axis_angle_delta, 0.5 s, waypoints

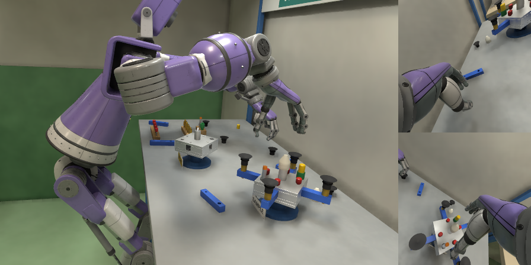R 434 -370 251, 0 0 -100, 100 0 0, 96, tips 15 -12 123, 21 106 124, 4 106 125, -13 107 122. L 577 4 99, 0 0 -100, -70 71 0, 36, tips 15 -21 124, 24 -72 125, 6 -72 125, -10 -40 66. Base. Camera 59 -1064 468, 21 93 -31, 98 -20 6

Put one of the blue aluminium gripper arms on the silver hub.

right position: -0.1 0.0 0.1; rotation: -0.09 -1.00 -0.02 0.1; thumb: 0.0 0.0 0.0; middle: 0.0 0.0 0.0; ring: 0.0 0.0 0.0
left position: -0.1 0.0 0.1; rotation: -0.22 -0.97 0.07 0.1; gripper: 3.6; thumb: 0.0 0.0 0.0; index: -0.1 0.0 0.0; middle: 0.0 0.0 0.0; ring: 0.0 0.0 0.1
base: 4.1 -2.6 1.9
